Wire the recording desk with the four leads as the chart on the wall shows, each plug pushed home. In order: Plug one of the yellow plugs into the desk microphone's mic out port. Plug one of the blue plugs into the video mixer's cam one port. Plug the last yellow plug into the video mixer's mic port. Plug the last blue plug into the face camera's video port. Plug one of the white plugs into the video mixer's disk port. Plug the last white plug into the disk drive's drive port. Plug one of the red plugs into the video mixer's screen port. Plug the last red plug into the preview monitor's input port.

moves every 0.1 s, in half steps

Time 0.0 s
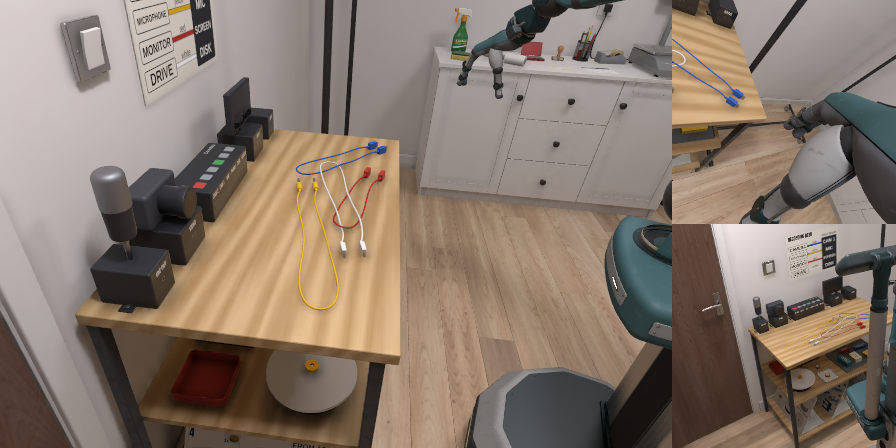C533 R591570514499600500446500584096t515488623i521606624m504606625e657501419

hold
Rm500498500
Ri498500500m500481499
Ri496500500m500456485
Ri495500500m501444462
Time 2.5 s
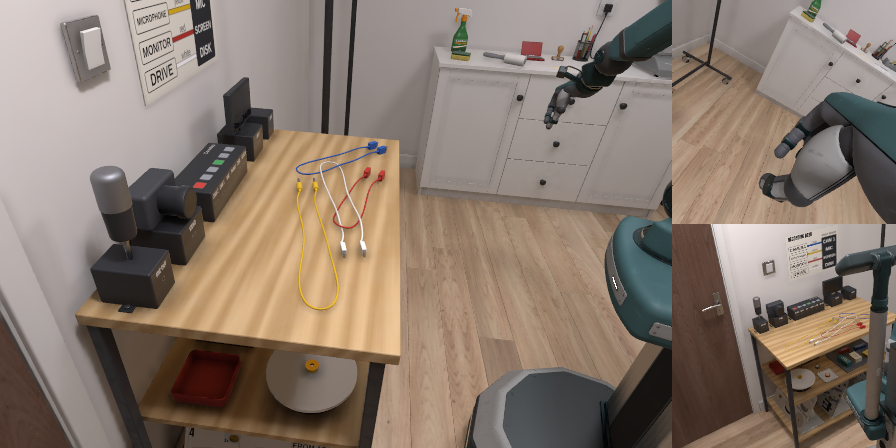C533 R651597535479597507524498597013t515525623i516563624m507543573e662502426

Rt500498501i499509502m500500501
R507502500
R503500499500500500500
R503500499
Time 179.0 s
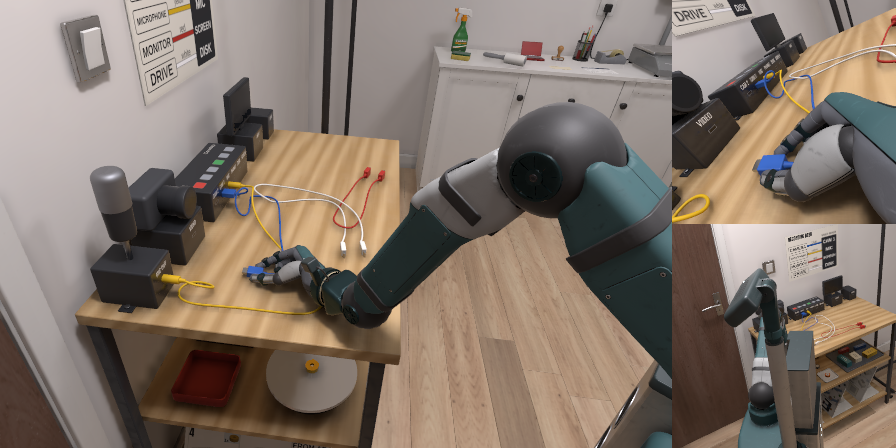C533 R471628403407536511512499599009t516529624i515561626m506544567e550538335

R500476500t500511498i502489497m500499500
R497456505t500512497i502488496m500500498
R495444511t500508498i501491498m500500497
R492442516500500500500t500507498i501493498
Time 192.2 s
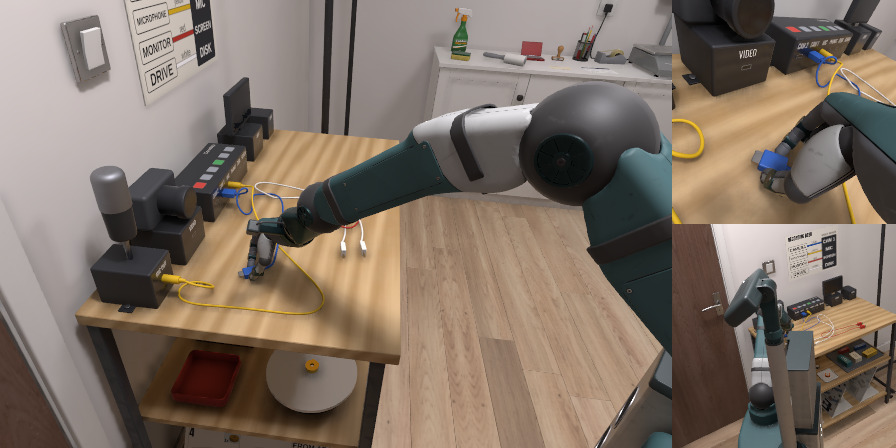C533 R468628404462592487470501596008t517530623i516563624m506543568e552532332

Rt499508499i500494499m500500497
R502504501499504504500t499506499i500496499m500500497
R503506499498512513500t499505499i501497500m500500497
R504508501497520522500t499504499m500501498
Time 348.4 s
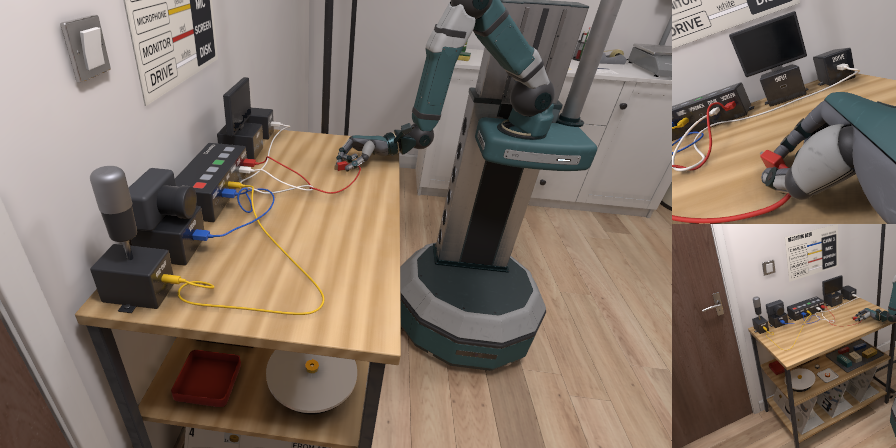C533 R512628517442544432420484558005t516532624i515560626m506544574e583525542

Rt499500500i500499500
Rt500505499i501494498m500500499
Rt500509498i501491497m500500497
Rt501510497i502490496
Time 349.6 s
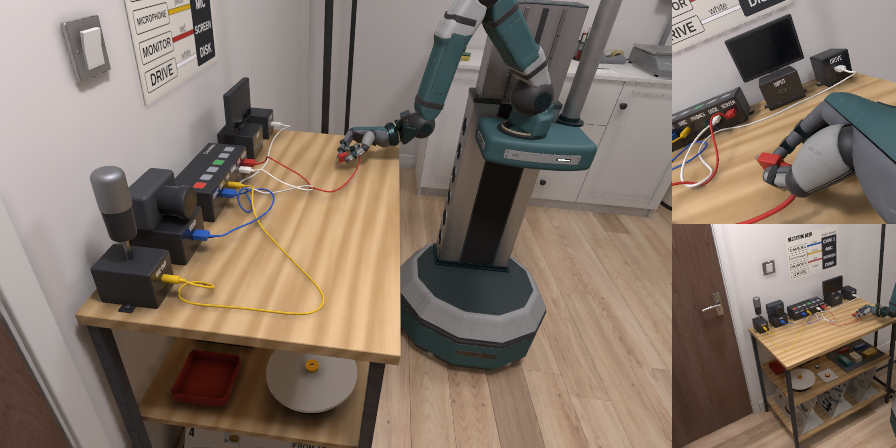C533 R512620517443543430421495561002t515534624i516557625m507544566e592518543

R501462503463516466500t501507498i501493498m500501498
R500468500466518468500t501508497i501492497
R500474500471516471500t501510497i501491497m500501498
R500480500480514477500t502510497i502489497m500500498
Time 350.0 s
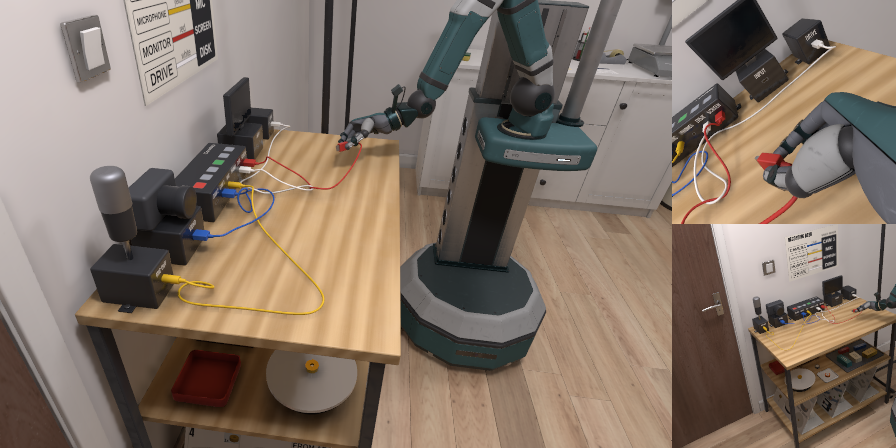C533 R512613517444538426432529567002t515534624i516557625m507545564e604510545

R501486503487510484500t502509497i502491497
Rt501507498i501492497
R500498500t501504499i500495498
R500500500500500500500m500500501
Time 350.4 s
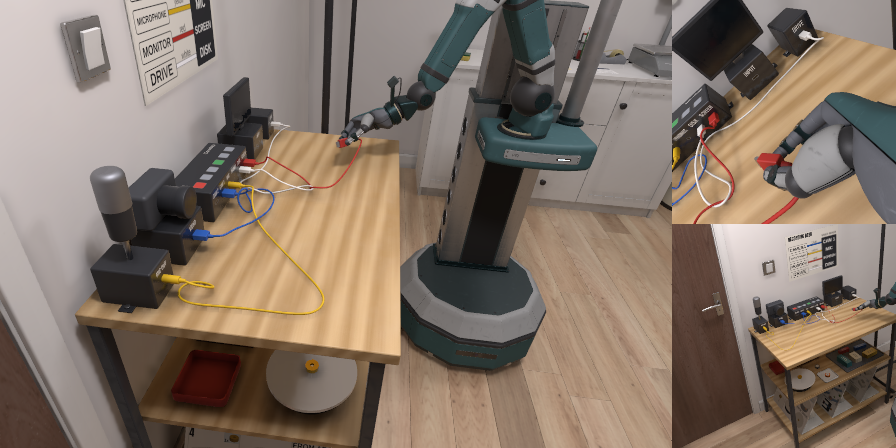C533 R512611518443537427437538568002t515534624i516557625m507545563e607508546

hold
Rm500500502 B499500500
B490500500
B477500501
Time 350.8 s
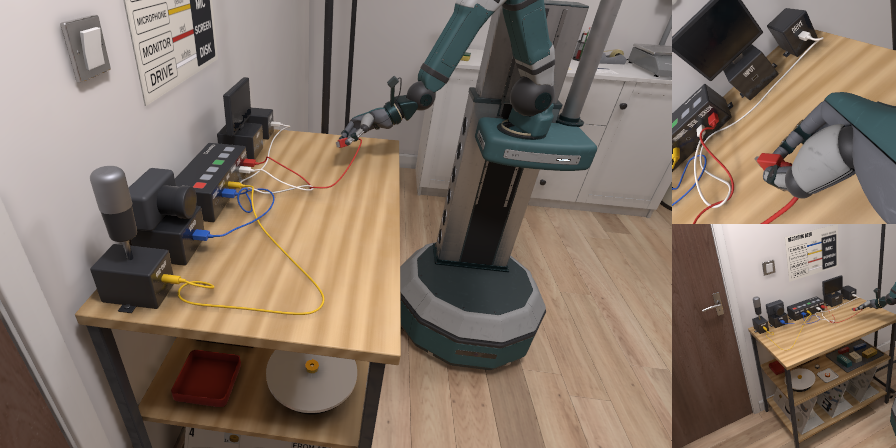C533 R512611519443537427437538568002t515534624i516557625m507545565e607508548

R501498503 B468500501
B471500501
B484500501
hold
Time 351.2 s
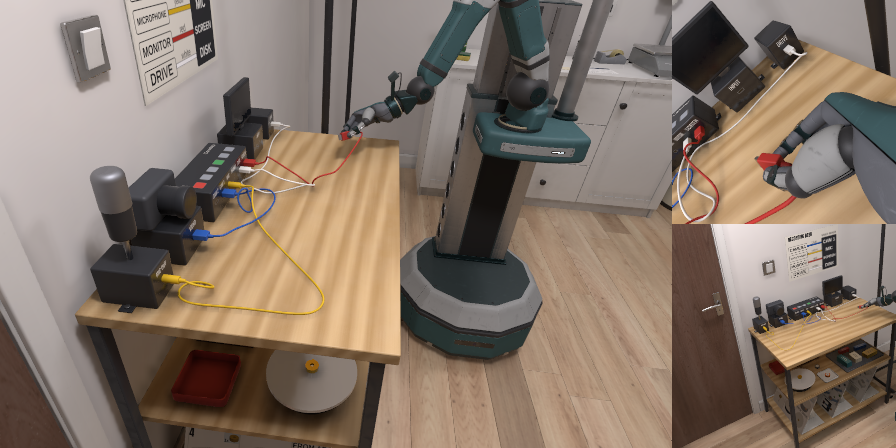C533 R513611530443537426437538568002t515534624i516557625m507545565e608508558

hold
hold
hold
hold
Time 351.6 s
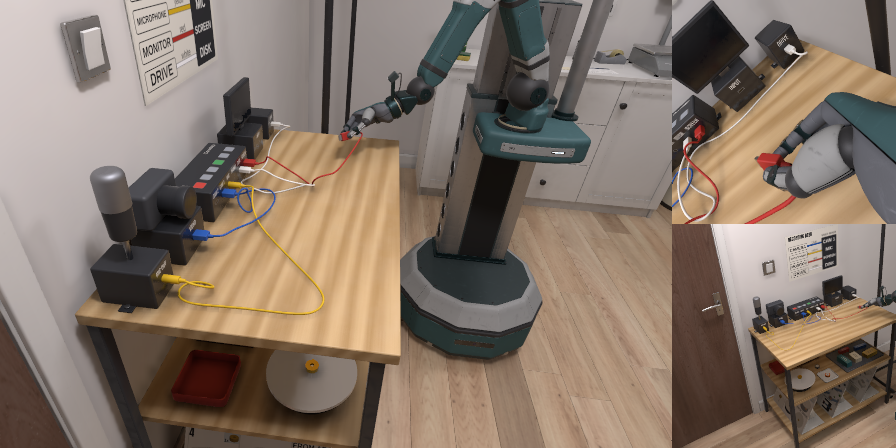C533 R513611529443537426437538568002t515534624i516557625m507545565e608508558

R487502501491506496500
R472506503480514494500
R455510503469522489500
R443514505460530485500t502505499
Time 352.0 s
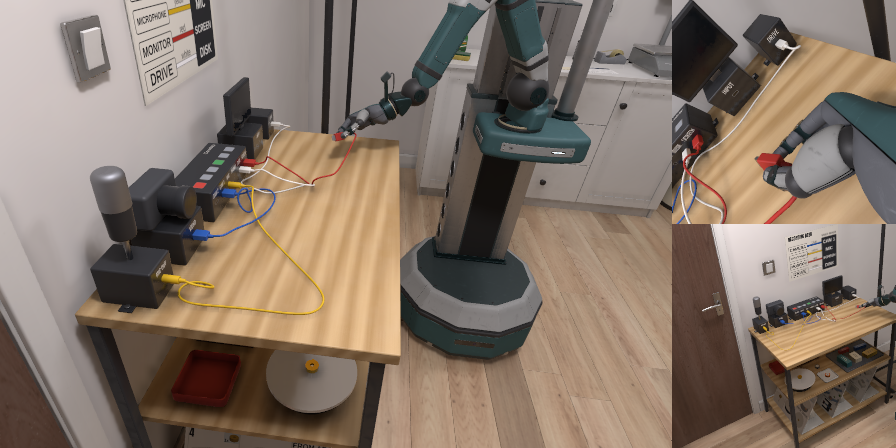C533 R508612529438530427445550567002t515534624i516557625m507545565e605510557

R435514504453534483500
R429514505451536484500t502507498i501493498m500500499
R429514505451538484500t501508498i501492498
R431514507452538482500t501509497i501491497
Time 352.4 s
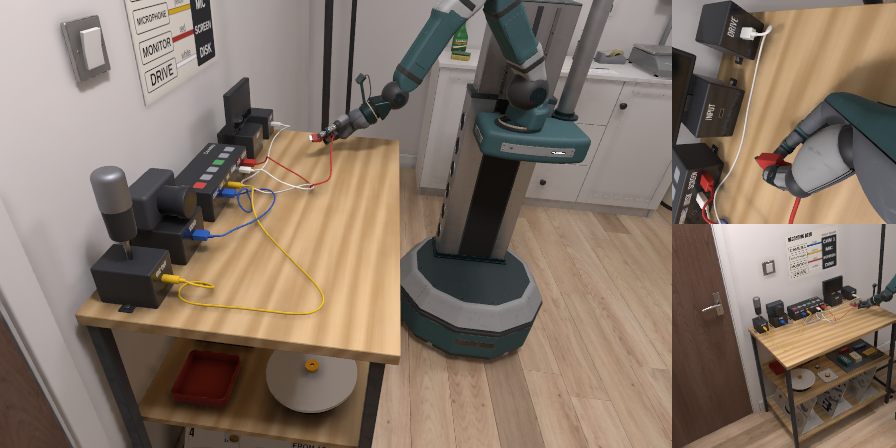C533 R492614530423514438469577555002t516534624i516557625m507545564e595516556

R429514505452538482500t502510497i502489496m500500499
R427514504452540482500t502511496i502488495
R427512504452540482500t502511497
R430510504455538484500
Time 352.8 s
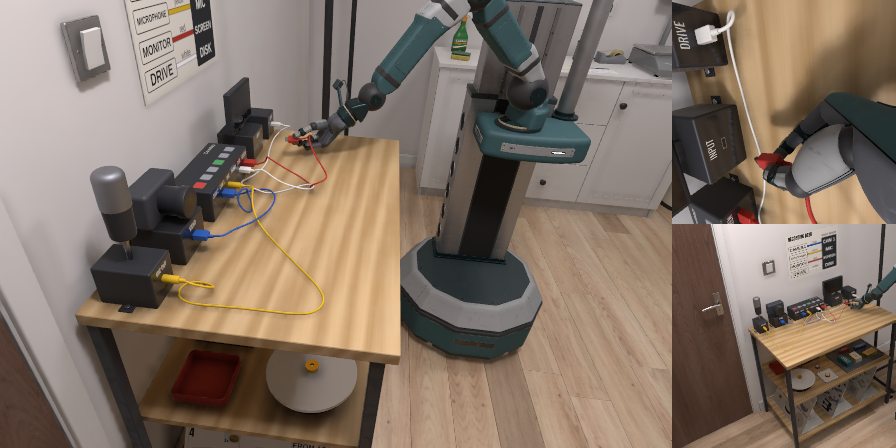C533 R476617532409506458493595529001t516535624i516557625m507545563e587523554

R437512504468528491500m500500499
R442512504480518494500
R453510505491510496500
R466508504
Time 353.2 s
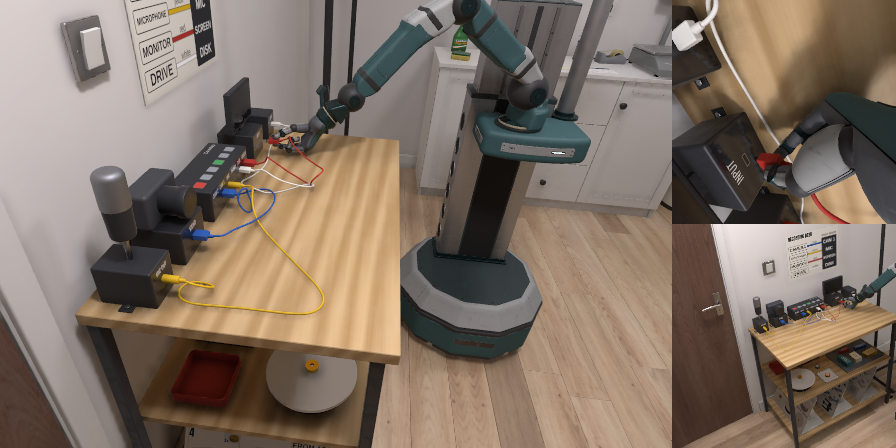C533 R464620533404505472502599513001t516535624i516557625m507545563e580531553

R482504502t501509497i501491497
R494502501t501505498i501495498
Rt501504499i501496499m500500501
Rm500500502
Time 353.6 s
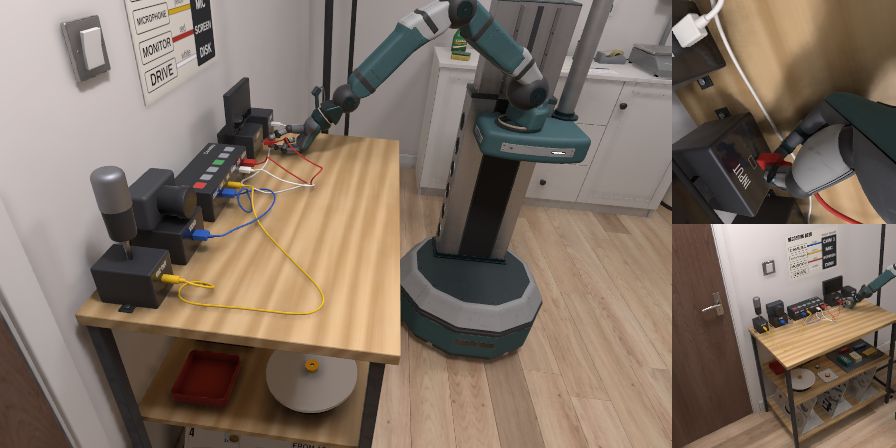C533 R462620533404506472502599513002t516534624i516557625m507545563e579532553

hold
hold
R496500499
R491502499
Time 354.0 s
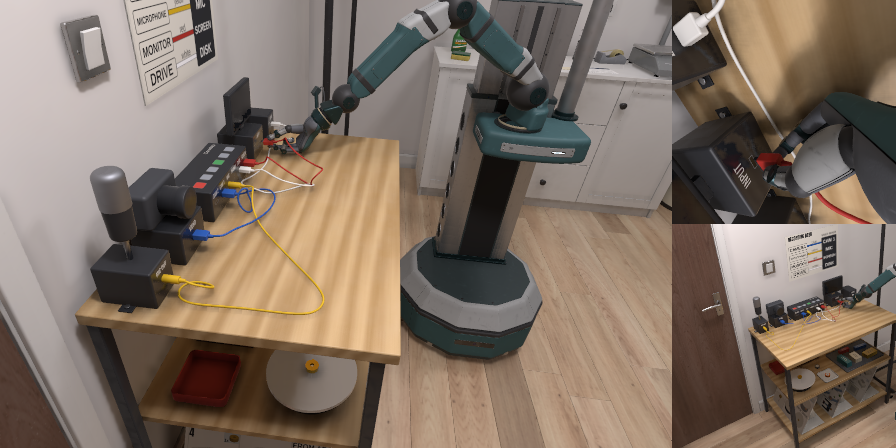C533 R461620533404505472502599513002t516534624i516558625m507545564e578533553

hold
hold
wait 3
R497500501
R496500499
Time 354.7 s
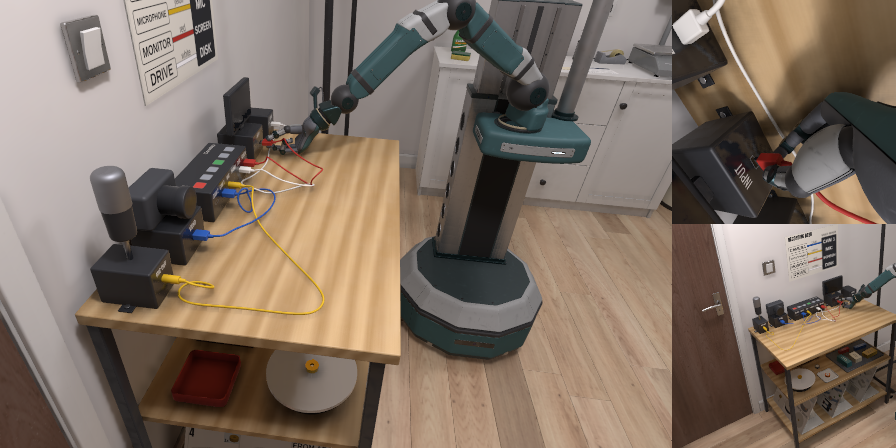C533 R460621533404505472502599513002t516534624i516558625m507545564e578533553

R496500499500500500500
R497498501
hold
R496500502
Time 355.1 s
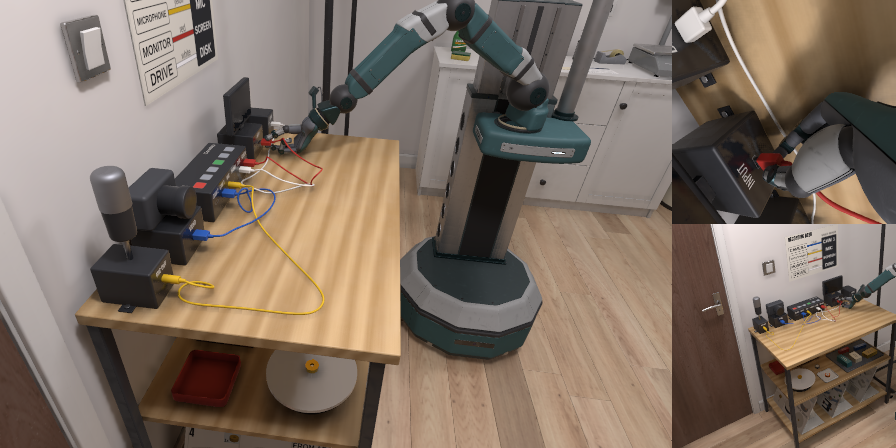C533 R460620533404505472502599513002t516534624i516558625m507545564e578534553

R494500501
R494500501
hold
Rt501505499i500493498
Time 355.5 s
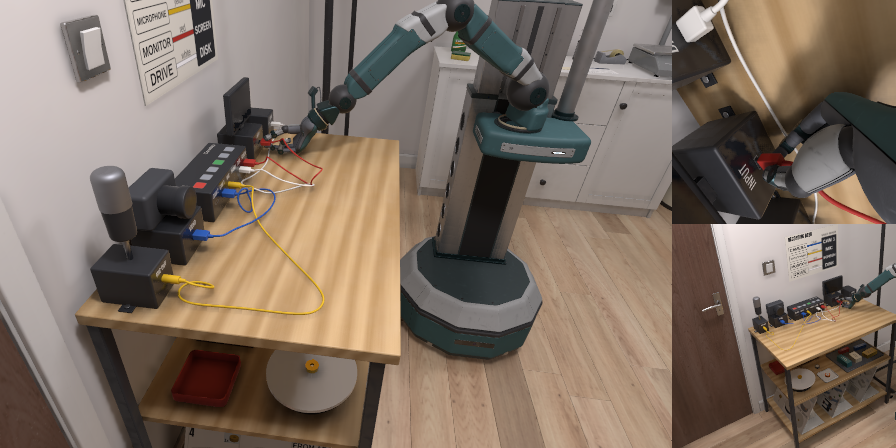C533 R459621533404506472502599513002t516534624i516558625m507545564e577534553

Rt502506498i501492497
Rt502508498i501491497m500500499
Rt502510497i502490496
Rt502511497i502489496
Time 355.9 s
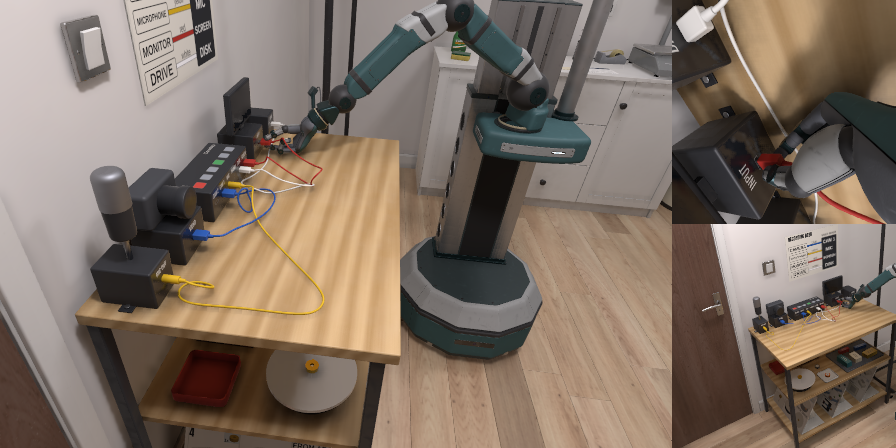C533 R459621533404506473502599513002t516534624i516556625m507545564e577534553

R496500499t502514496i502487495
R494502498i502487495m500500499
R492502497
R491502496i503486495
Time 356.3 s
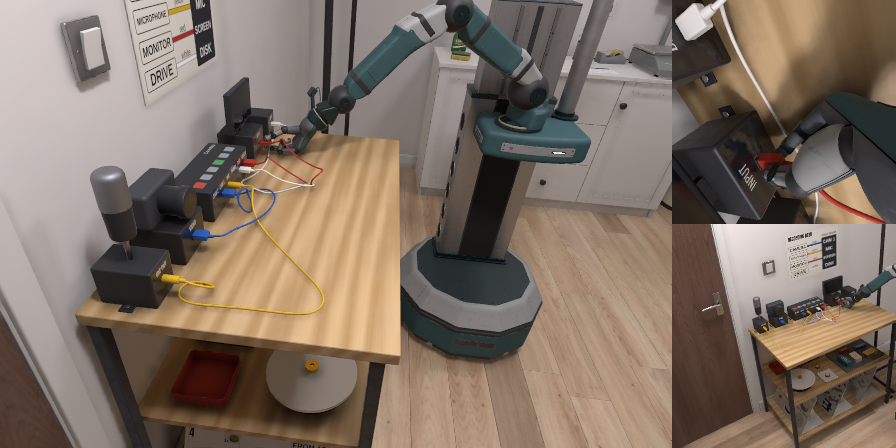C533 R458621533404506472502599513001t516535624i516556625m507545563e577535553

R491500496
hold
R492500497
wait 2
R491500496
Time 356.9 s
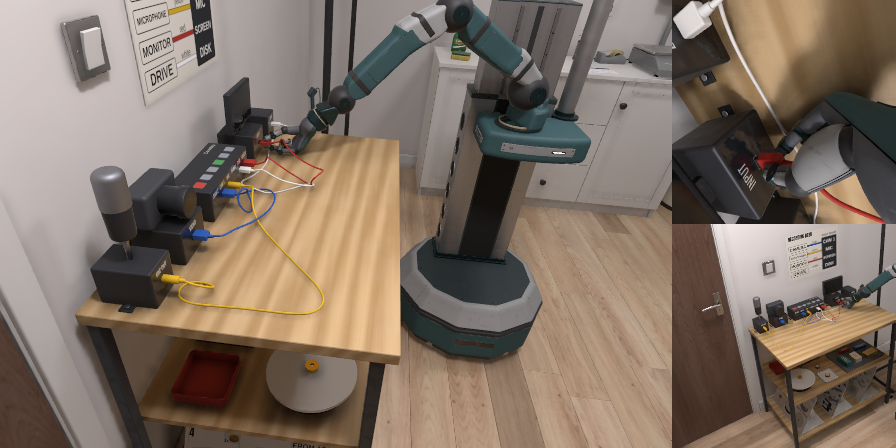C533 R458621533404506472502599513001t517535624i518556625m507545563e577535553

R487500494
R487500494
hold
R492500497
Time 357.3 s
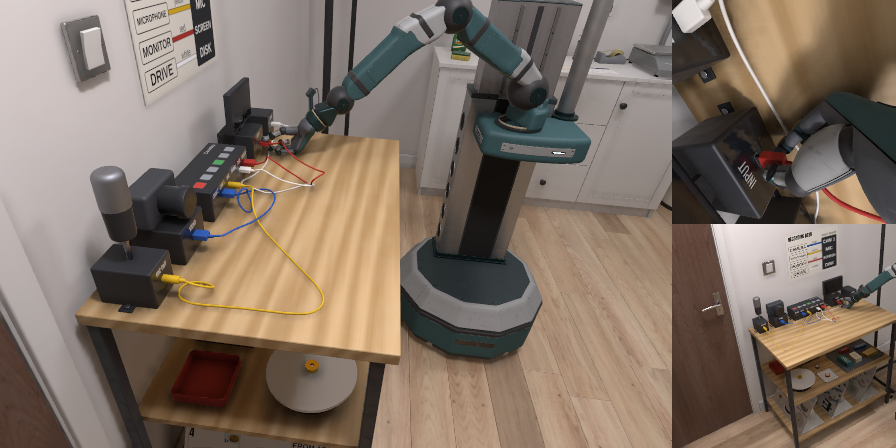C533 R458621532404506472502599513001t517535624i518556625m507545563e576536553

hold
hold
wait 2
R493498503
R491498506
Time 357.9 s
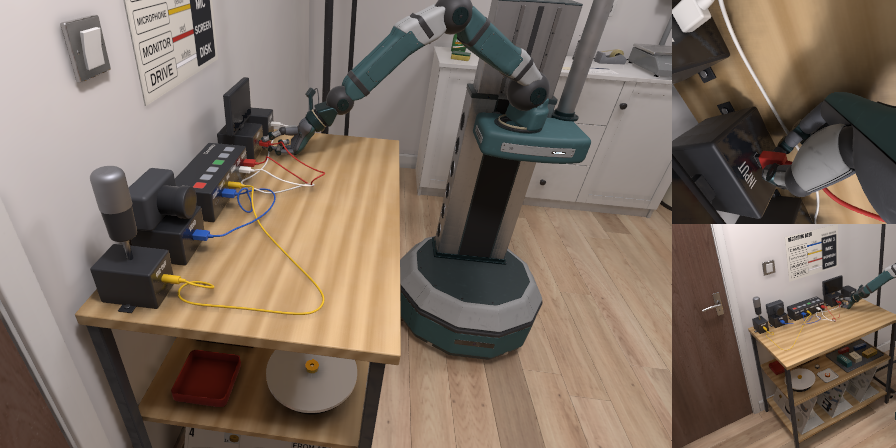C533 R457621532404506472502599513001t517535624i518556625m507545563e576536553

R490498508
R490498508500502500500
R490498508
hold
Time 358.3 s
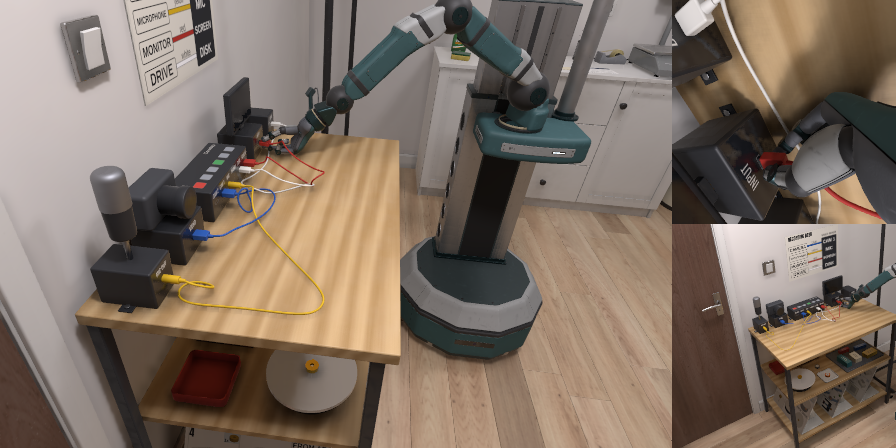C533 R457621533404506473502599513001t515535624i518557625m507545563e576536553

hold
R487498506t504516494i502483492
R483498508t504520492i502479490
R480498508t505521492
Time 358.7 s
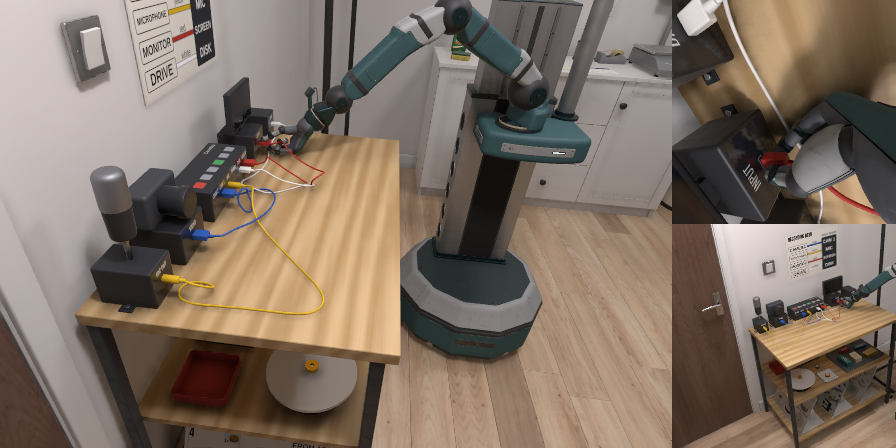C533 R457621533404506473503599513000t515535624i519556625m507545563e576536553

R480498508i502479490
Rt502521492
hold
hold
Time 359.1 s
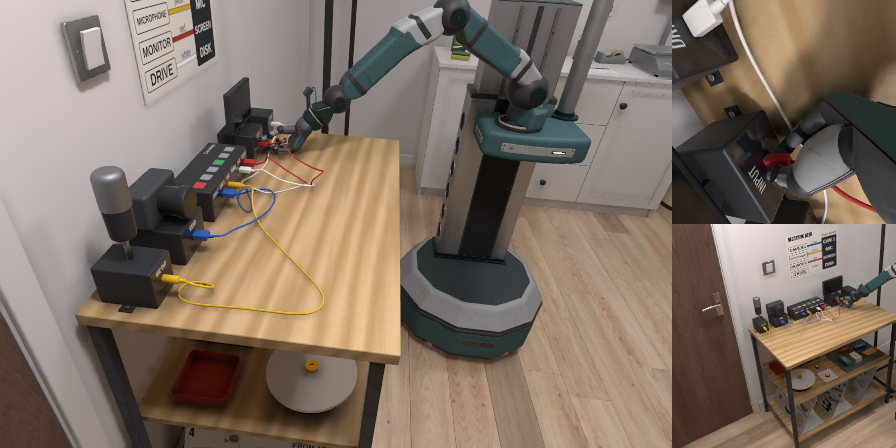C533 R455621534404506473503599513000t512536623i516557625m507545563e575537553

R488498504
hold
R485500504
R481500504
hold
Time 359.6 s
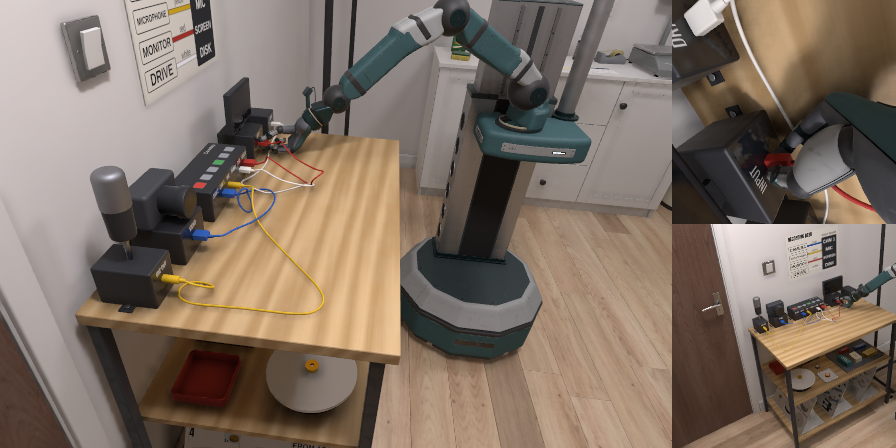C533 R455621534404506473503599513000t512536623i516556625m507545563e575537553

R482500505
hold
hold
R481502504
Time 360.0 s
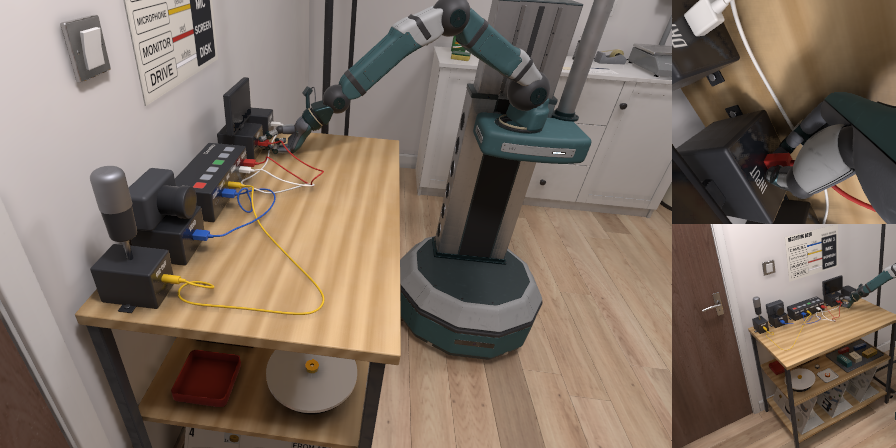C533 R455621534404506473503599513000t512536623i516556625m507545563e575537553

R479502503
R478502504
hold
hold
R479504503
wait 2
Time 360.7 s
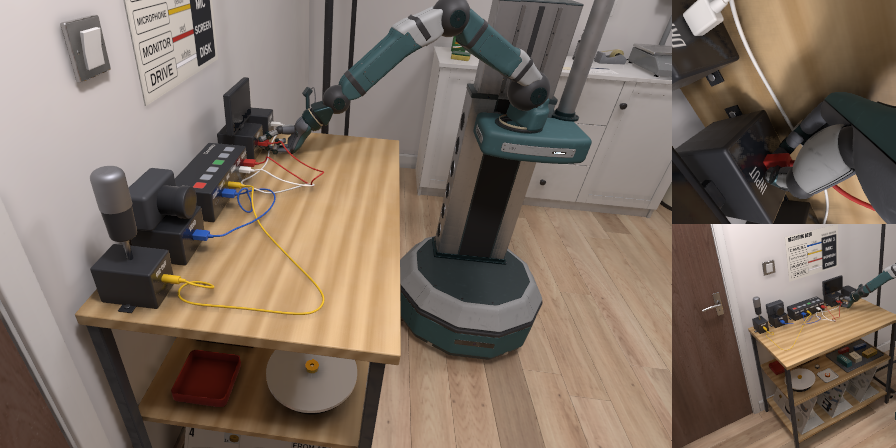C533 R455621534404506473502599513000t513535624i516555624m507545563e575538553

R479506503
R479508503
hold
hold
R488510504
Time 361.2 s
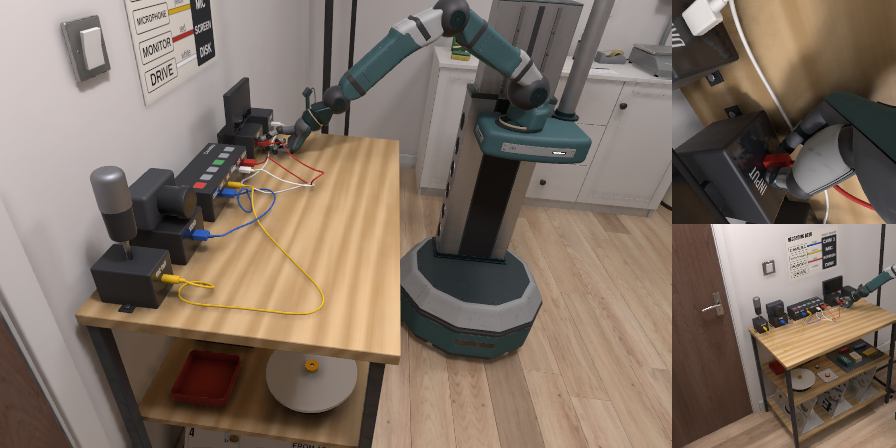C533 R455622534404506473502599513001t513534624i516555624m507545563e575538553

R494512501
hold
R492512502
R485510504
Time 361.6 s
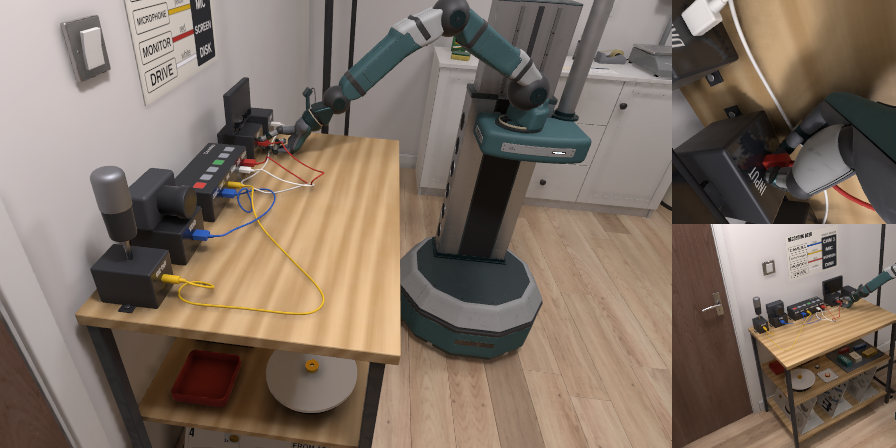C533 R455622534404506473503599513001t513534624i516555624m507545563e575538553

R479506506
hold
hold
R487510501t504521493i503483493
R494512501t504519494i503484494
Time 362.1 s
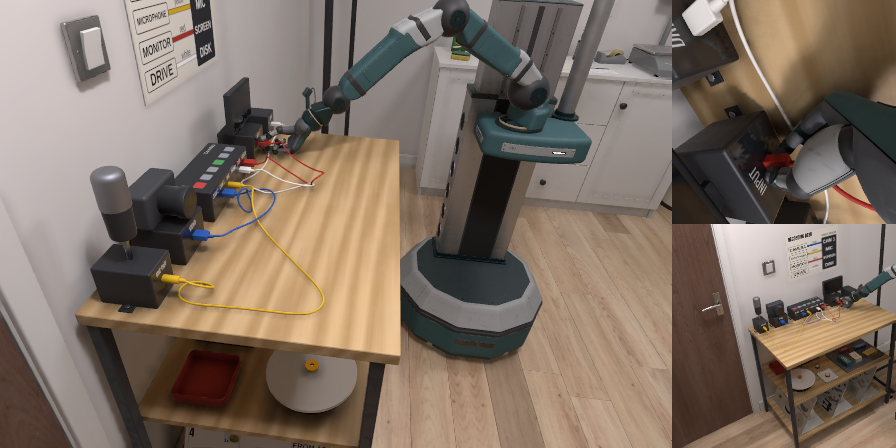C533 R455622534404506473502599513001t513534624i516555624m507545563e575538553

Rt504514496i502490497m500500502
Rt503503499i500501500m499499507
Rt502496500i499509501m499500507
R493512503t501495501i498511501m499499510
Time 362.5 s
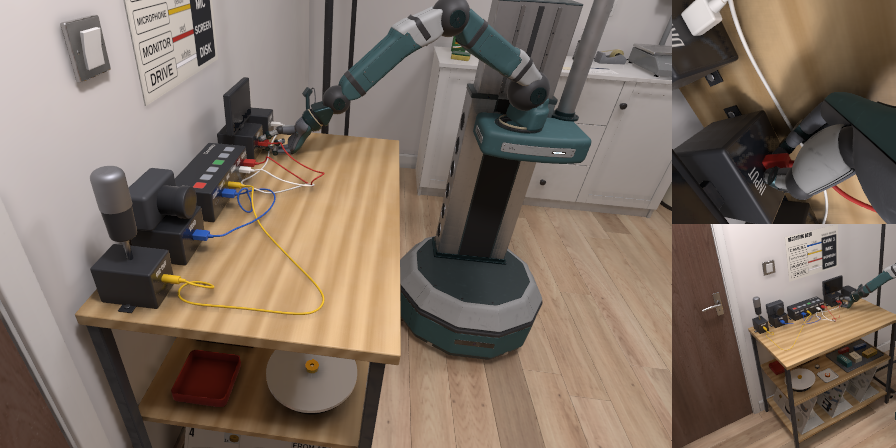C533 R455622534404506473503599513003t514532624i516556624m506544567e575538553

Rt501495500i498512501m500500508
Rt502495501i498511501m500500508
Rt502495501i498510501m500501506
R496512502t503495501i499510501m500501506
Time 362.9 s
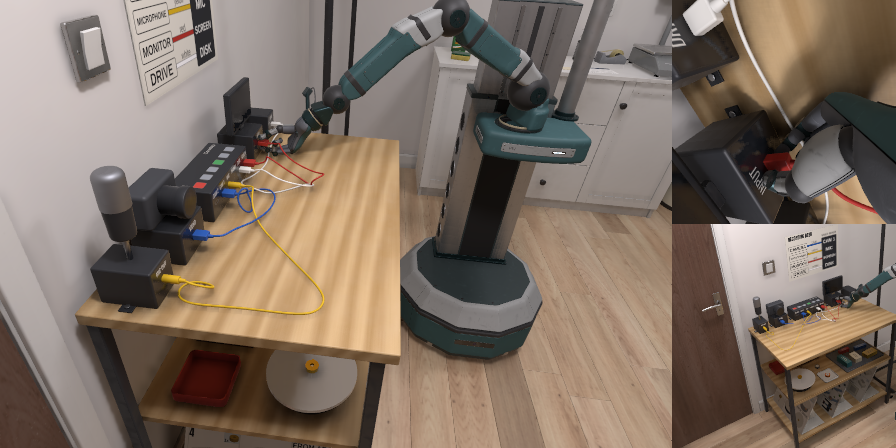C533 R455621534404506473502599513007t514530624i515562624m506542572e575538553

R505504511501502498500i499510501m500502506
R517494518502502494500i499510502m499502506
R529488522507498493500t501499500i499508501m499502504
R538480518513492494500t499502500i499503501
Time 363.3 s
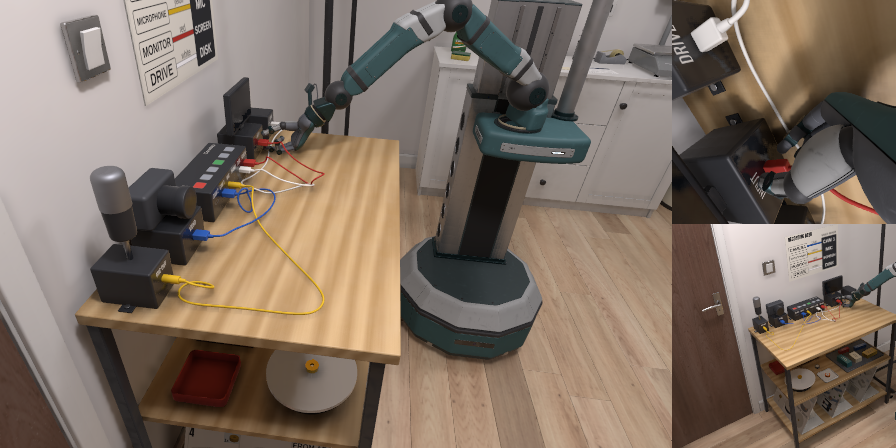C533 R458620537404510473506599515017t516526625i515572626m506544578e577534555

R549466509522482496500i500496500m500500499
R560458500528474494500t499497500i501499499m500500498
R563454492529470496500i501499499
R558456488527470496500m500500498
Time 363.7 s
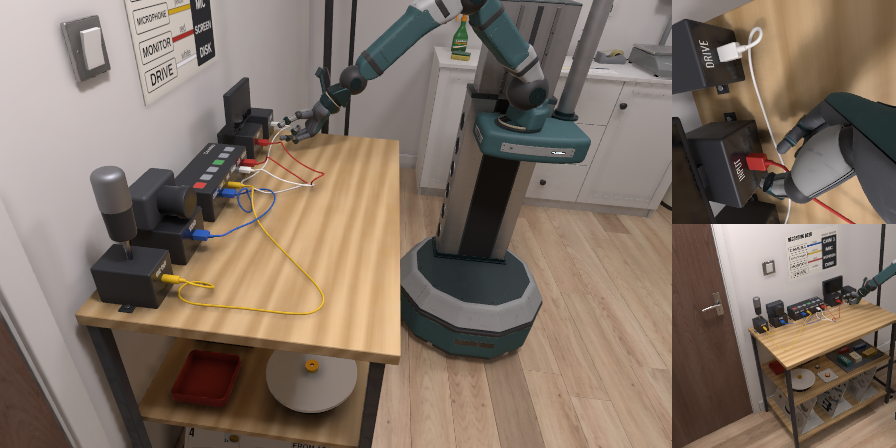C533 R470612537410519460505594534017t515525625i515570625m506544577e587523556

R544466491521476497500m500499498
R531476494516484498500
R515488496508492498500
Rm500500499
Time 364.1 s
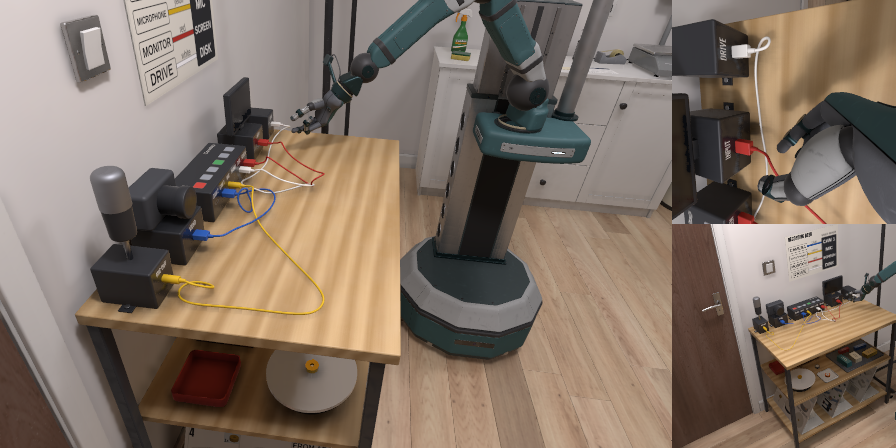C533 R478607535416525452501589545019t515523625i515570625m506543575e594517557

hold
R500500500500500500500
R503498499t500494500i500506500
R517492504504496501500t500491500i500509500
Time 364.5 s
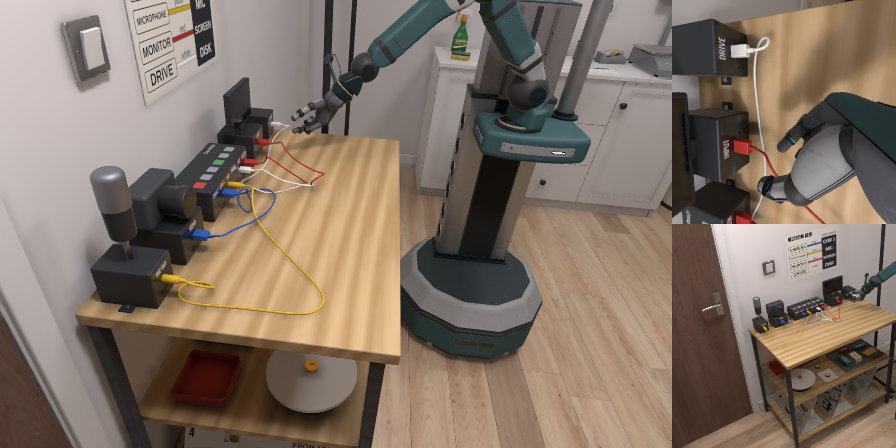C533 R478607535417526451501589545023t515521625i516573625m506544574e594517557

R534484506510490499500
R554474512516484498500
R571466516521478497500
R584460518524474497500
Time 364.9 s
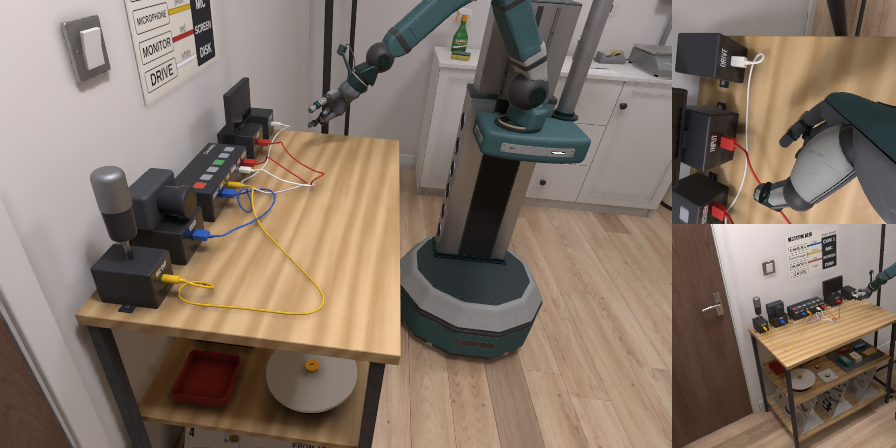C533 R491601538424533445495582556032t515515625i515579625m506544574e603511559

R590458517525472495500
R590460517525472495500
R589460518525472495500
R583462517522474496500
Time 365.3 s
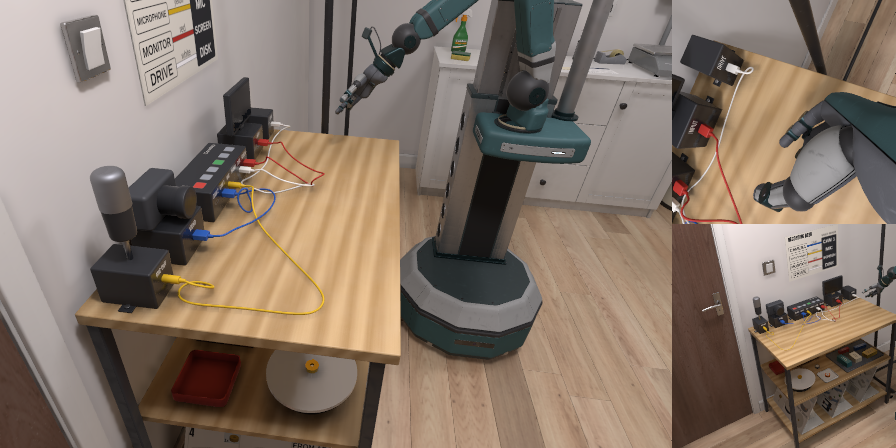C533 R511593542437546438485571568032t515515625i515579625m506544574e622503563

R573466513519476496500
R554476509515482496500
R537482506509488497500
R518492502
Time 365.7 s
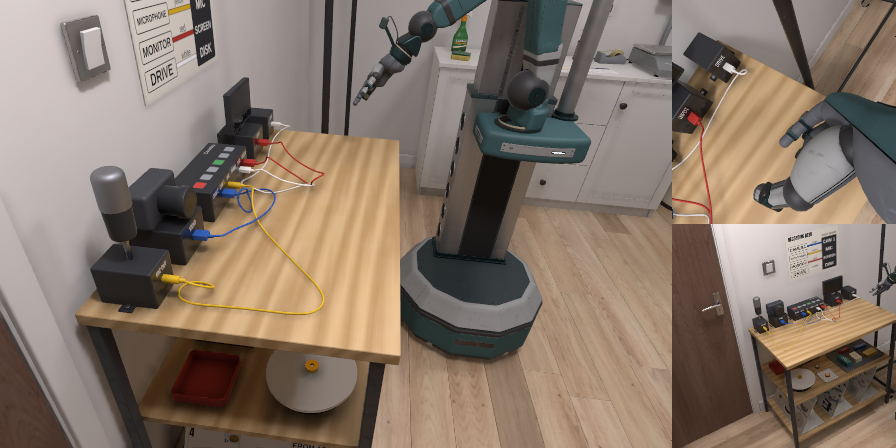C533 R522588544444553436478565573032t515515625i515579625m506544574e636501565

R506498499503498499500
hold
hold
R500500500500500500500
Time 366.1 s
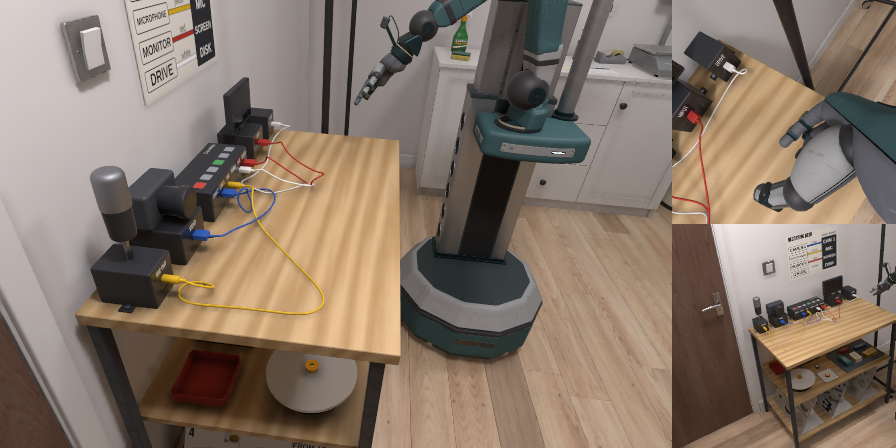C533 R522588544445554436478565573032t515515625i515579625m506544574e636500565

hold
hold
hold
hold
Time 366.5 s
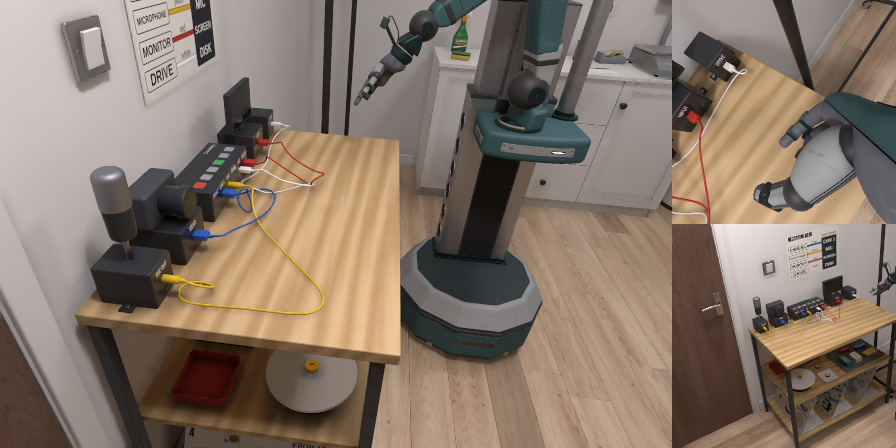C533 R522588544445554436478565573032t515515625i515579625m506544574e636500565

hold
